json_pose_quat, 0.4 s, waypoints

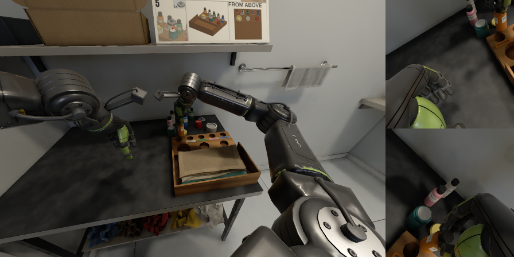R 555 -282 123, 2 -1 -100, 97 -25 2, 12, tips 15 32 124, 25 59 126, 6 60 125, -10 42 56, -22 42 51. L 439 -46 160, -16 -6 -99, -96 25 14, 46, tips 15 -16 124, 21 -77 125, 4 -78 125, -13 -78 122, -28 -80 109. Base. Head -33 35. Camera 96 -50 444, 68 -45 -58, -55 -84 0
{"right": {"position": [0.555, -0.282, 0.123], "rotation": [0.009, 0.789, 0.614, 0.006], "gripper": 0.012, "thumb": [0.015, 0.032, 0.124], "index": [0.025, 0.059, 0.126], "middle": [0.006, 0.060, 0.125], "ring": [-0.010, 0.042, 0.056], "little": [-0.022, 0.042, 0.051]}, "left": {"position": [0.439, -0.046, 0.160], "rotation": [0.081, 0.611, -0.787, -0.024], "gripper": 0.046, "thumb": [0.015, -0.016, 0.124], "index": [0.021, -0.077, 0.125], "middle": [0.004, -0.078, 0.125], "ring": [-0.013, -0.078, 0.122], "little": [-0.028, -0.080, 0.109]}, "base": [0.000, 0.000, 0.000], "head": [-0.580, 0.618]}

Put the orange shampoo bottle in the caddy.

{"right": {"position": [0.544, -0.258, 0.114], "rotation": [0.008, 0.789, 0.615, 0.005], "gripper": 0.000, "thumb": [0.017, 0.048, 0.119], "index": [0.022, 0.050, 0.122], "middle": [0.005, 0.051, 0.121], "ring": [-0.010, 0.042, 0.057], "little": [-0.021, 0.041, 0.051]}, "left": {"index": [0.021, -0.078, 0.125], "ring": [-0.013, -0.077, 0.122], "little": [-0.028, -0.079, 0.109]}, "head": [-0.578, 0.618]}
